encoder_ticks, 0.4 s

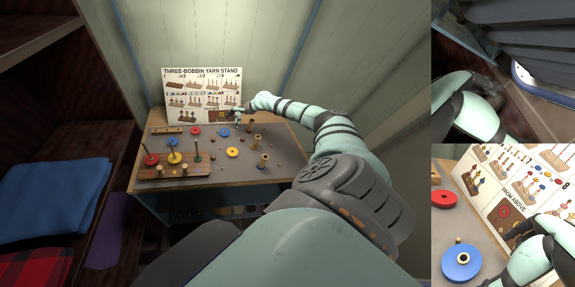R joints 26 72 -35 70 122 -45 -1, 504 -474 896, 0 38 -92, 100 0 0, 50, tips 13 -3 105, 13 81 105, 6 37 62. L joints -16 15 -32 43 -36 3 39, 39 246 467, -25 13 -96, -85 44 28, 81, tips 13 10 103, 18 -89 104, 3 -90 105. Torso joints 310. Base. Head -36 48. Camera 86 -48 1434, 50 -39 -77, -58 -81 3
2346,2868,1651,2848,3439,1534,2032,50,13,-3,105,13,81,105,6,37,62,1863,2216,1680,2538,1634,2077,2490,81,13,10,103,18,-89,104,3,-90,105,310,0,0,2048,1643,2593

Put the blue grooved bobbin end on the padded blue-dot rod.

2347,2864,1608,2907,3352,1602,2106,49,13,-3,105,13,81,105,6,37,63,1863,2216,1680,2538,1634,2077,2490,81,13,10,103,18,-89,104,3,-90,105,310,0,0,2048,1644,2593
